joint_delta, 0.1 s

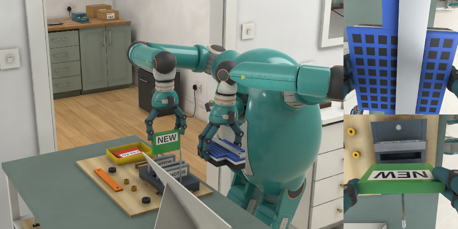R joints 106 32 -69 92 101 -96 -96, 414 26 191, -1 -1 -100, -100 1 1, 89, tips 0 -56 146, 12 45 147, -12 56 147. L joints 104 89 -78 125 107 -86 57, 370 269 202, 6 -1 -100, -100 2 -6, 95, tips 0 58 146, 12 -54 147, -12 -54 147. Torso joints 477. Base. Camera 1219 1401 797, -49 -81 -32, -86 52 0

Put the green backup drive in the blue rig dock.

R487499493509489512503485t500509500i500498500m500486501 L499500500499500500499485t500487501i500509500m500510501
